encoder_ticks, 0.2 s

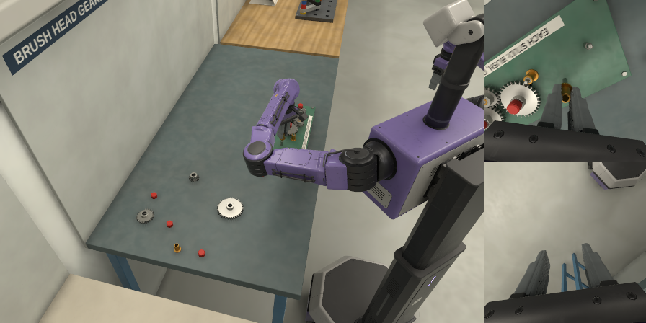R joints 136 105 62 115 -38 -141 62, 362 -491 181, 0 0 -100, -9 100 0, 50. L joints 72 41 107 97 -62 -119 98, 521 166 81, 0 0 -100, -8 100 0, 15. Torso joints 768. Base. Camera -385 858 1063, 62 -34 -71, -50 -87 -1
3596,3238,2748,3359,1613,448,2758,50,2865,2514,3268,3150,1338,690,3169,15,768,0,0,2048

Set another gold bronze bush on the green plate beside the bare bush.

3596,3238,2748,3359,1613,448,2758,50,2858,2513,3266,3148,1326,701,3161,0,768,0,0,2048
